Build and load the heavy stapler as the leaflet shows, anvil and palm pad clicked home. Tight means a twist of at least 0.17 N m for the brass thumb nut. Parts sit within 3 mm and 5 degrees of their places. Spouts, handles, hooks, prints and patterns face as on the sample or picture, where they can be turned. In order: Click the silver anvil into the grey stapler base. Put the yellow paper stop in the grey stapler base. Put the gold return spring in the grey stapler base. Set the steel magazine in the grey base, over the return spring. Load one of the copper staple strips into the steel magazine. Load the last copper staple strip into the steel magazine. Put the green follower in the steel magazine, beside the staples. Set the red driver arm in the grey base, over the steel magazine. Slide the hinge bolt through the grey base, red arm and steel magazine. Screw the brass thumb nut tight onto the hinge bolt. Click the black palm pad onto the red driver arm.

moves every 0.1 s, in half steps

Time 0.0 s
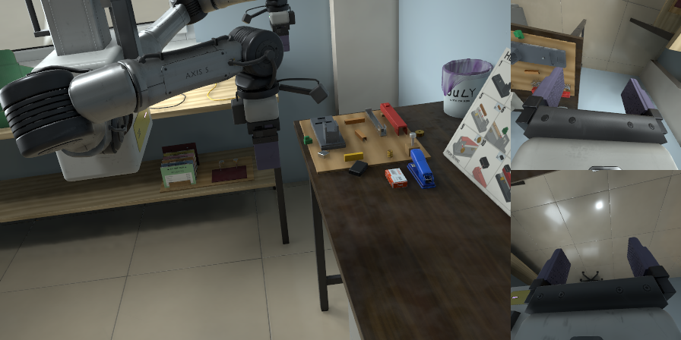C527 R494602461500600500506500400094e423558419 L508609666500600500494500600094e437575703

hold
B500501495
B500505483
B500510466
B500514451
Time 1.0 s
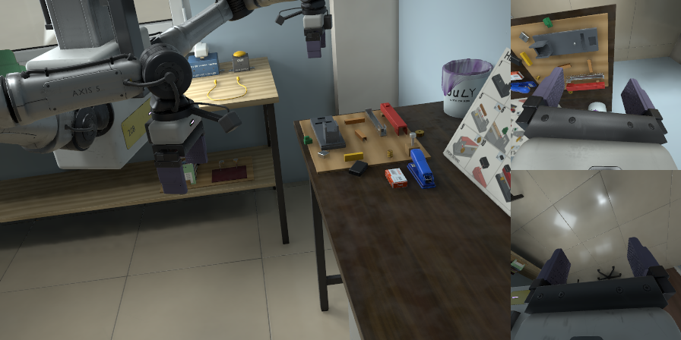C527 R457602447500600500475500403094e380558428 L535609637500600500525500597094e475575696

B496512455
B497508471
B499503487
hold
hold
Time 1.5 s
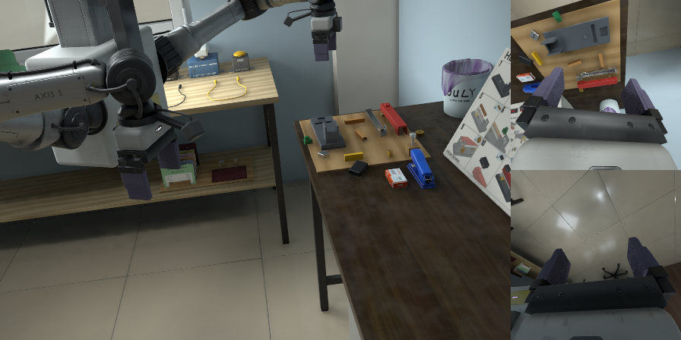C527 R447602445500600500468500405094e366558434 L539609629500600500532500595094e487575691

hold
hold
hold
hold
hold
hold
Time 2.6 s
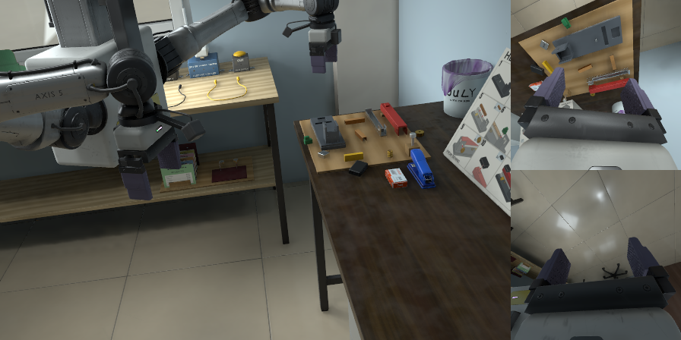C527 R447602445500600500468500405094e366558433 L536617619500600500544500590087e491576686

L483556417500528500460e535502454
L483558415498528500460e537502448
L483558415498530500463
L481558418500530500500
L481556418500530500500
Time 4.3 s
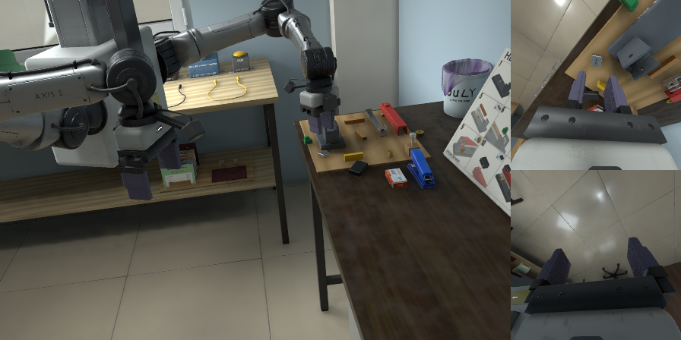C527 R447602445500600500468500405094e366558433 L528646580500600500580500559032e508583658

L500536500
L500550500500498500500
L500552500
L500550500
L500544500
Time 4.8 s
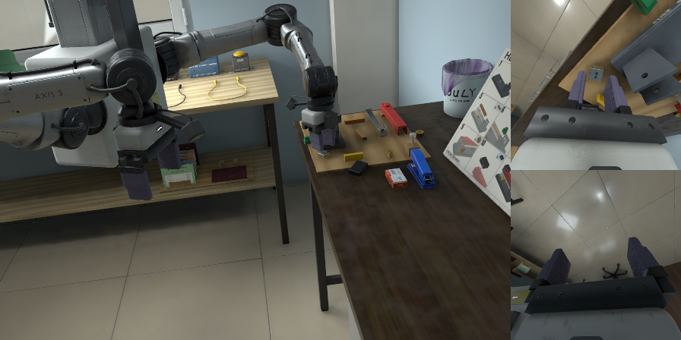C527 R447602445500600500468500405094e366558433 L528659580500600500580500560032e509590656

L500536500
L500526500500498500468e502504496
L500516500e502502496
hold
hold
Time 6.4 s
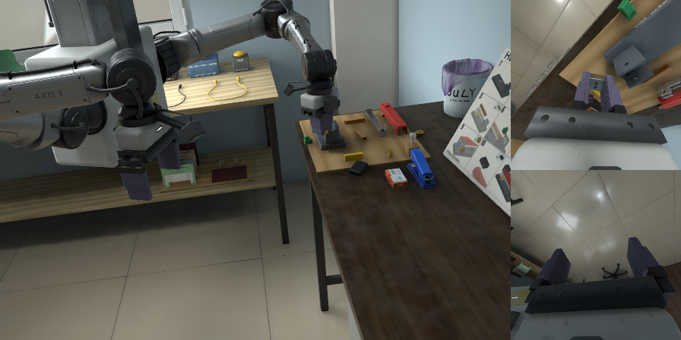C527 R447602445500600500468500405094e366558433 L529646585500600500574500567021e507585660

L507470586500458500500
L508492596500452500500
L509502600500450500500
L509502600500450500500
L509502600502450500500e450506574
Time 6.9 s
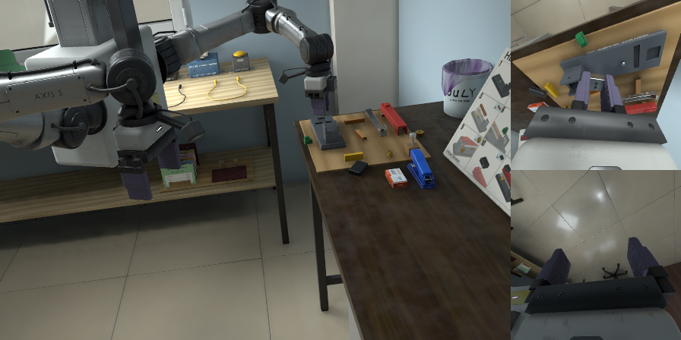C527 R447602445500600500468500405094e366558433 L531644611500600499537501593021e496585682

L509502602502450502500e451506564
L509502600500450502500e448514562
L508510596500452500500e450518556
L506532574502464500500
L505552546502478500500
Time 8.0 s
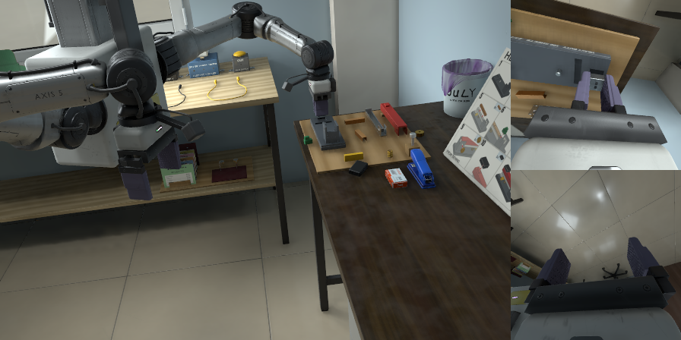C527 R447602445500600500468500405094e366558433 L533656636500600500493500600021e483592698

hold
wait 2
L502502500494502505500
L502506498487502509500
L500508498485500512500
L500508500487500511500
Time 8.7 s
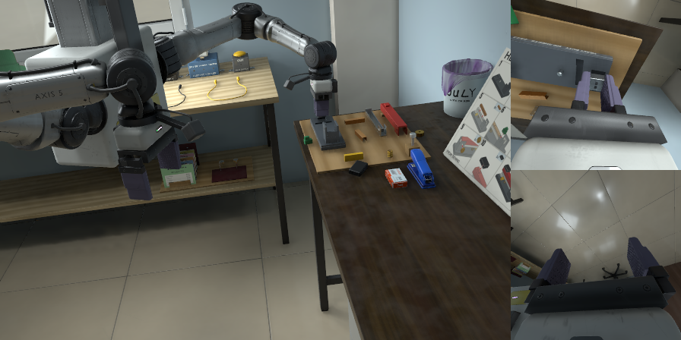C527 R447602445500600500468500405094e366558433 L533657636494600493494507600021e482593698

L500510500
L500512500
L500508500498502500500
L502502502
L504500504500500500500
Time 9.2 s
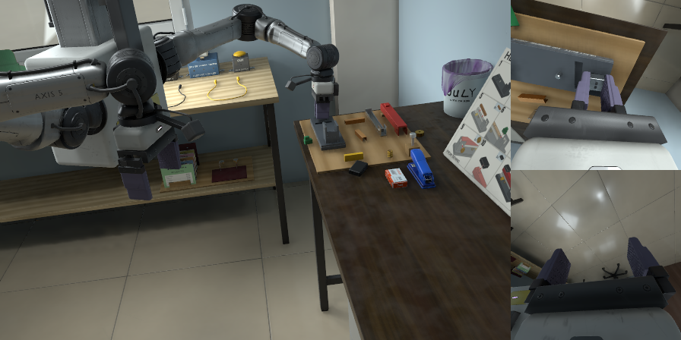C527 R447602445500600500468500405094e366558433 L533659636491599489495511599021e482594698

L504500504
L502500502506500495500
L502502502509500491500
L502502500511498491500
L502500500509498491500
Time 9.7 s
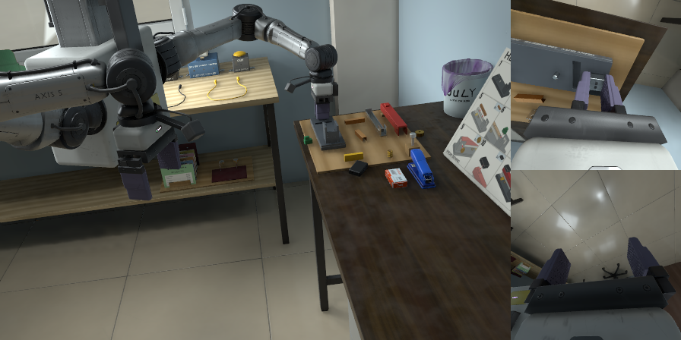C527 R447602445500600500468500405094e366558433 L533660637495600494494505600021e483594698

L500502498509500491500
L498504498507500493500
L498508498506500497500e504492496
L500512500
L500516500500500500500
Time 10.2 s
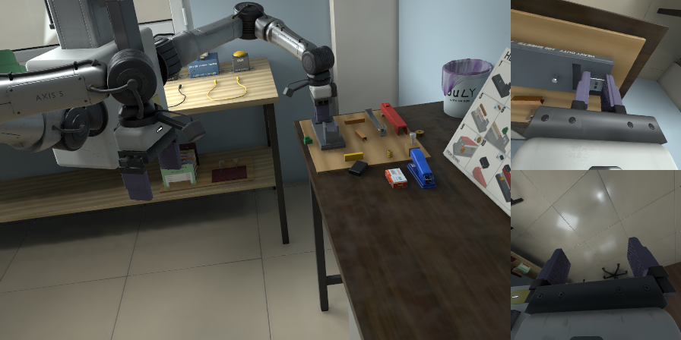C527 R447602446500600500468500405094e366558434 L534660636500600500494500600021e483592697

L498522500
L498528500
L498532500
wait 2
L498524498
L498516498
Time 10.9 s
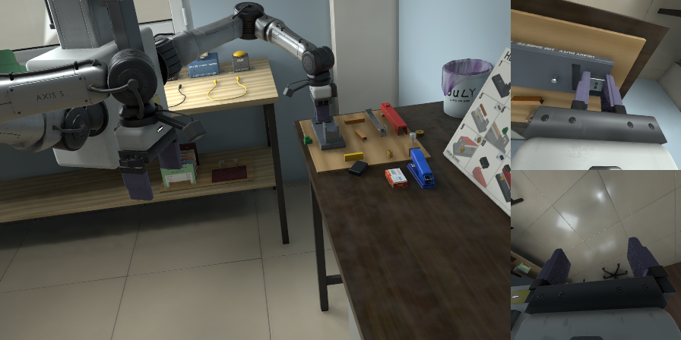C527 R447602446500600500468500405094e366558434 L533661637500600500494500600021e483593697

L498510498
L498504498
L498502498
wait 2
L498502498500500500510
L498502498500500500509
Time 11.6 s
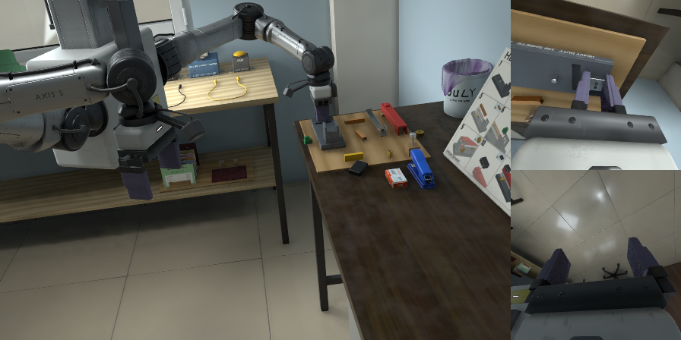C527 R447602445500600500468500405094e366558434 L533661637501600500494500600021e483593697

hold
hold
hold
hold
L502490500
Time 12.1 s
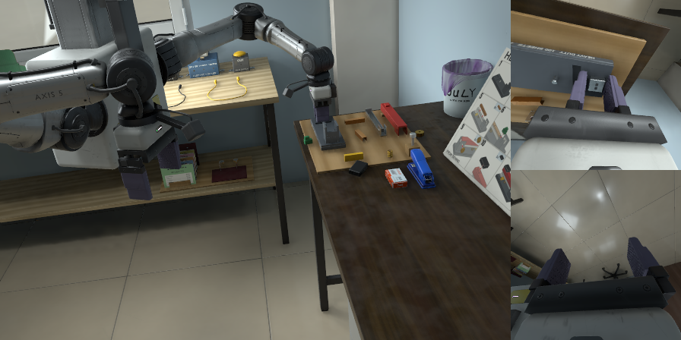C527 R447602445500600500468500405094e366558434 L533661636501600500494500600030e483593697

L500472500
L502450496500500500496
L504430485
L510434459
L516462424
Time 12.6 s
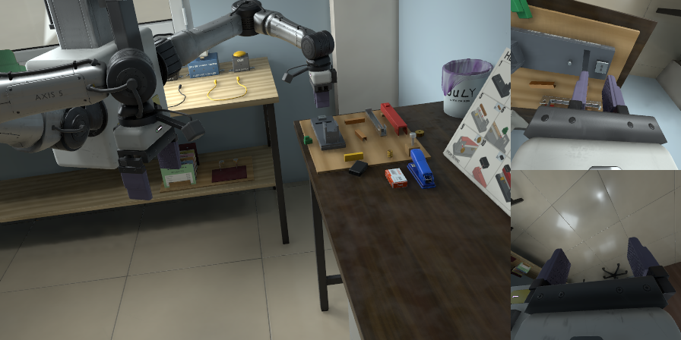C527 R447602446500600500468500405094e366558434 L534647632501600500494500600026e484589696

L522488401e563474427
L521498393e562476421
L521500395e558484417
L521500395e553490414
L521500395e550492406
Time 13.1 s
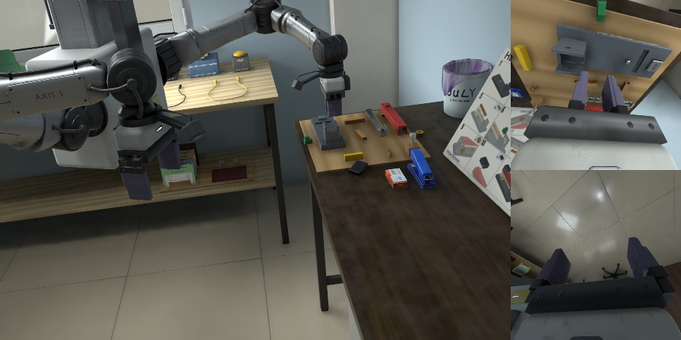C527 R447602445500600500468500405094e366558434 L540646604500600500494500600026e501584674

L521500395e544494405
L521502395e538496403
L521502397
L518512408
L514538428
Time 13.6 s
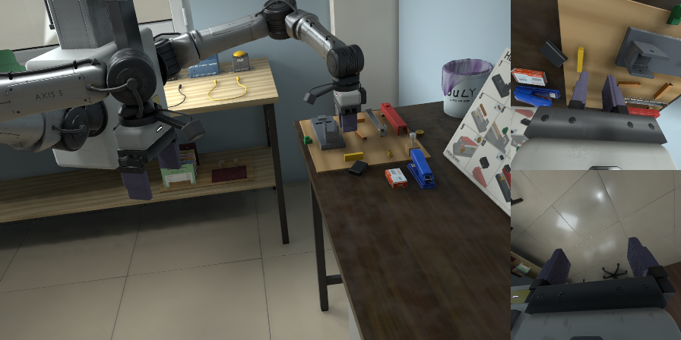C527 R447602445500600500468500405094e366558434 L546647576500600500494500600026e511584648

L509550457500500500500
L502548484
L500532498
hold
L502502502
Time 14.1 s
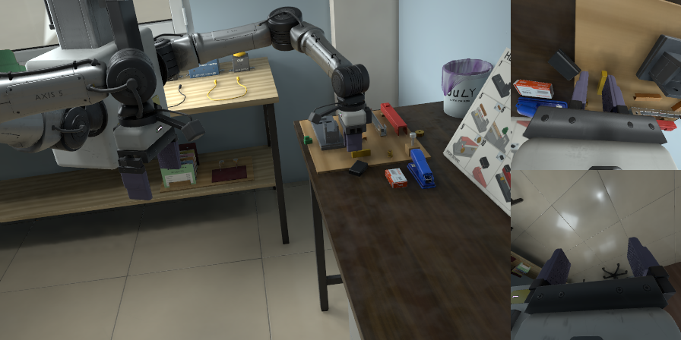C527 R447602445500600500468500405094e366558434 L547656570500600500494500600026e513590641

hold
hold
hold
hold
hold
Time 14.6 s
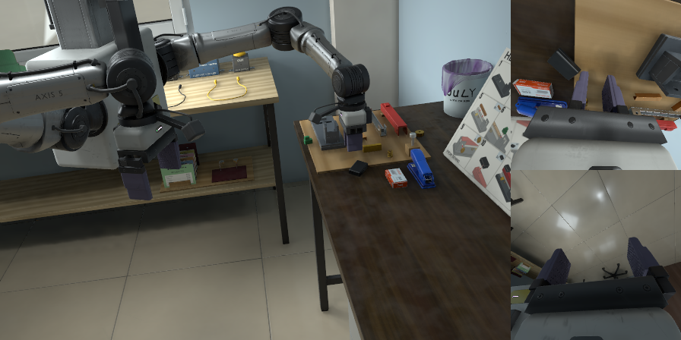C527 R447602445500600500468500405094e366558434 L547656570500600500494500600026e513590641

L502488502500500500508
L509478507
L528484521500504500500
L548498535500506500500e499500508
L555504540500506500500e499504508
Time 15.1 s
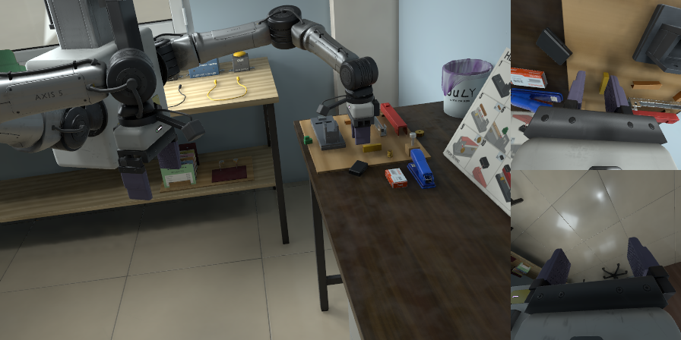C527 R447602445500600500468500405094e366558434 L555654576500600500497500600034e512589643

L550506537500506500500e499506506
L535512526
L520516514500502500500
L507512505
L502504500
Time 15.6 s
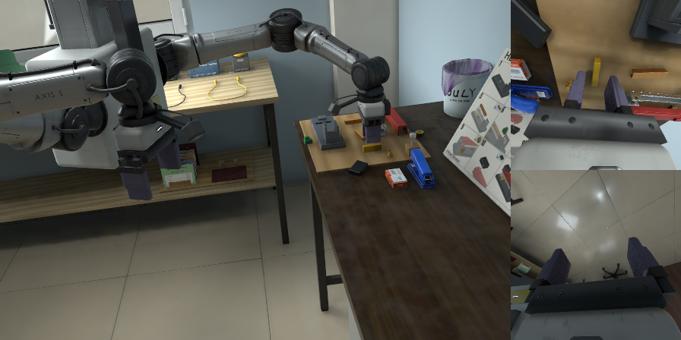C527 R447602445500600500468500405094e366558434 L561656581500600500500500600034e512591644

hold
hold
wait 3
L500514500500494500500
L500526500500488500500
L498530500500490500500
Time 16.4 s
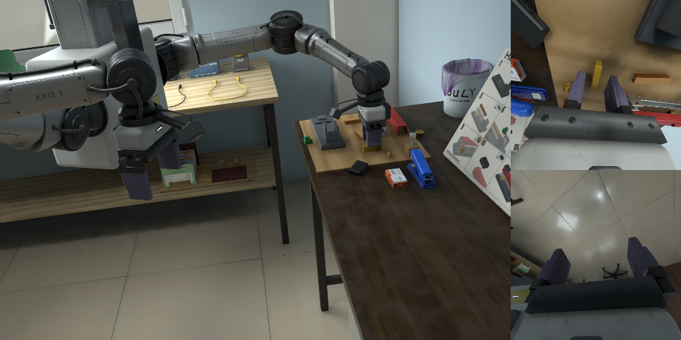C527 R447602445500600500468500405094e366558434 L561660581500600500494500600034e512593643

L498526500
L500516500
hold
hold
L500500500500500500495
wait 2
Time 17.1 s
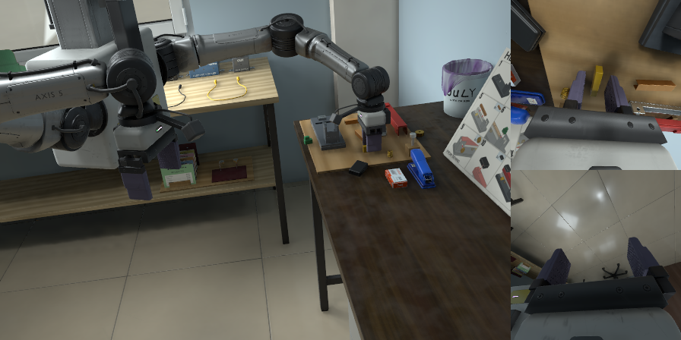C527 R447602445500600500468500405094e366558434 L561663581500600500493500600034e513595643

hold
L500500500500500500495
hold
L500500500500500500495
hold
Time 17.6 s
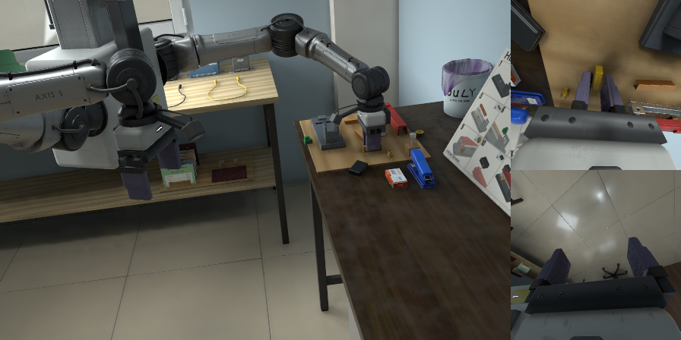C527 R447602445500600500468500405094e366558434 L561663581500600500493500600020e513595643

L500500500500500500495
hold
L500500500500500500495
hold
L500500500500500500497
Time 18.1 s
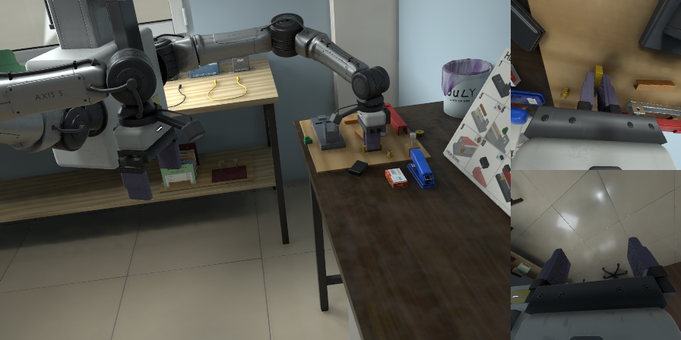C527 R447602445500600500468500405094e366558434 L561663581500600500493500600010e513595643

hold
L500496500
L500480500500500500497
L500460500
L496434504
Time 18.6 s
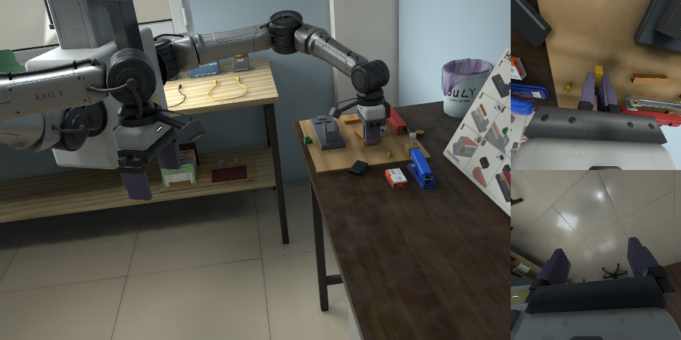C527 R447602445500600500468500405094e366558434 L561657581500600500493500600009e512593643

L492420515e491452525
L475438545
L458468577
L448490594
L444498595
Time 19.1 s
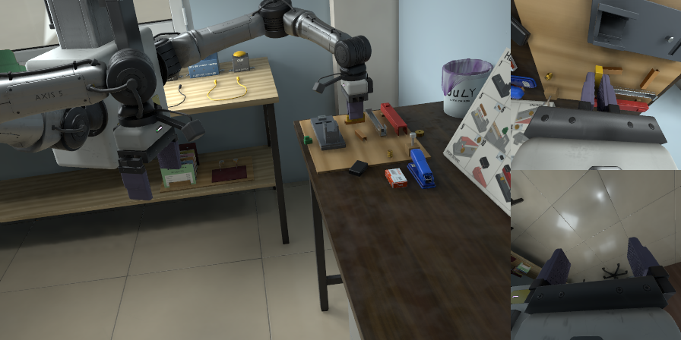C527 R447602445500600500468500405094e366558434 L551645598500600500493500600009e507585661

L446500592
L448500592e448502596
L448500594e443502591
L448504592e441510585
L454522577e447520570
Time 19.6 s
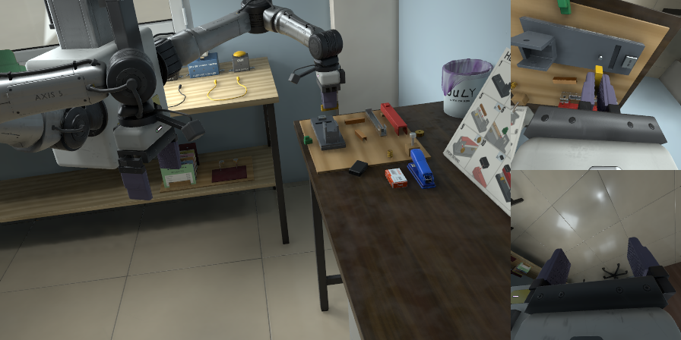C527 R447602445500600500468500405094e366558434 L537646623500600500493500600009e492586687

L466542558e461522548
L481548532
L495540509500502500500
L500522500
hold
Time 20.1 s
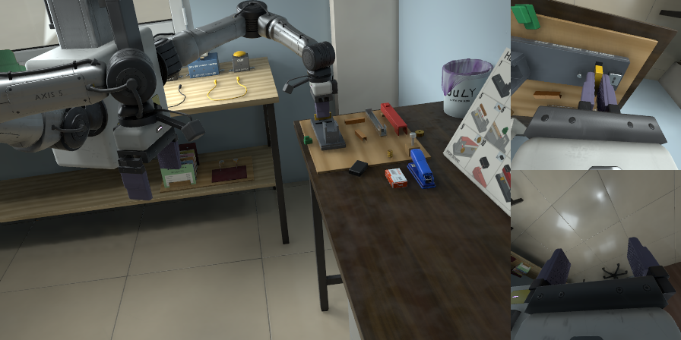C527 R447602445500600500468500405094e366558434 L533655629500600500494500600009e487591694

hold
hold
hold
hold
hold
L502502500508500503500
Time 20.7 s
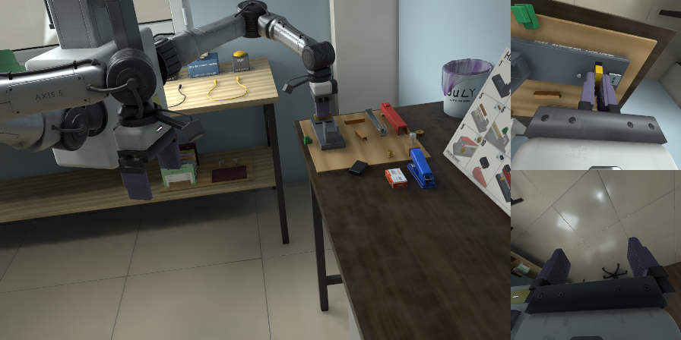C527 R447602445500600500468500405094e366558434 L533655629500600501494499600009e487591694

L502504500517500504500
L502504498523500506500
L500506498525500507500
L500506498521500506500
L500508500515500504500
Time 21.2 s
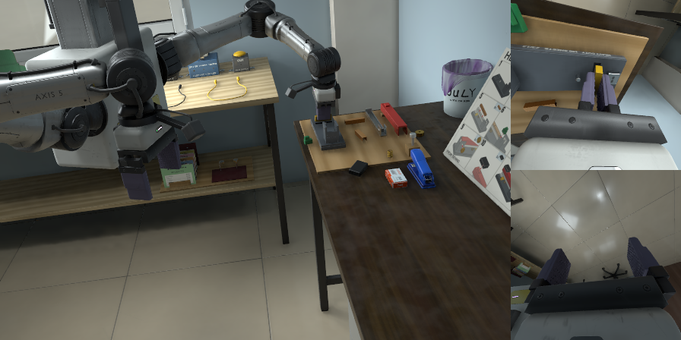C527 R447602445500600500468500405094e366558434 L534657628495598520495480598009e494589686

L500510500508500503500
L500510500
hold
L502502498
L504502498
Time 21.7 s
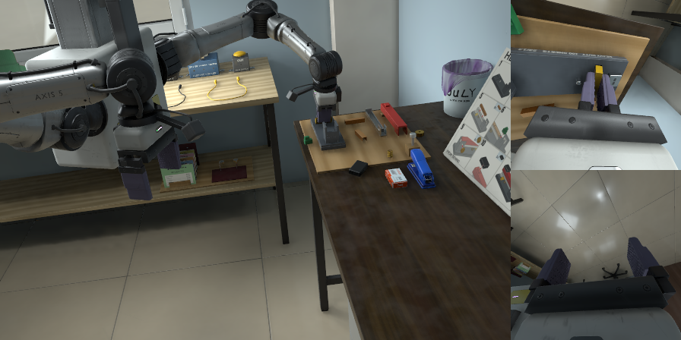C527 R447602445500600500468500405094e366558434 L534658628493597522495477597009e495589684

L504500498498500498500
L502500498490500497500
L502500498481500496500
L502502500479500494500
L502502500481500494500
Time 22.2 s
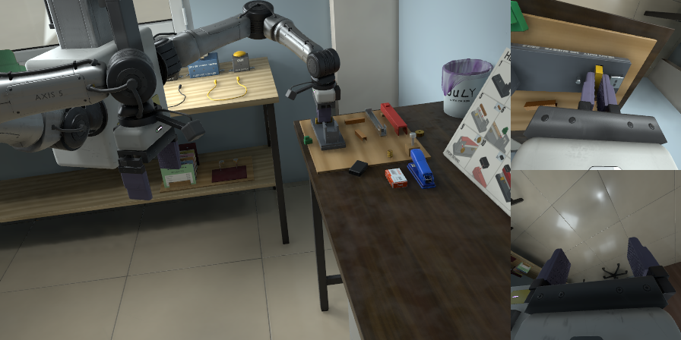C527 R447602446500600500468500405094e366558434 L534659628497599510494490599009e492591688

L502502500485502494500
L500502500487500495500
L500504500490500497500
L500504500492500499500
L500502500496500498500
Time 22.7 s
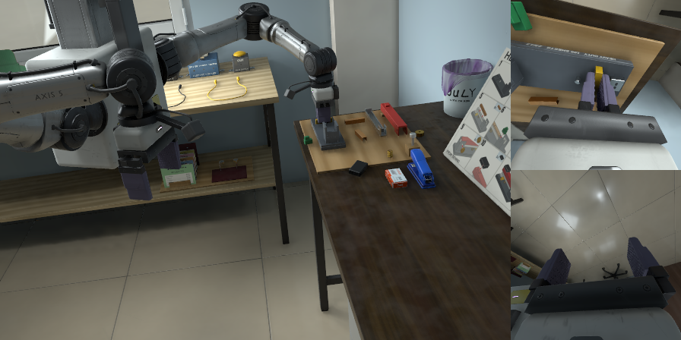C527 R447602445500600500468500405094e366558434 L534659629500600500494500600009e488592693

hold
hold
L500500500500500500507
hold
hold
hold
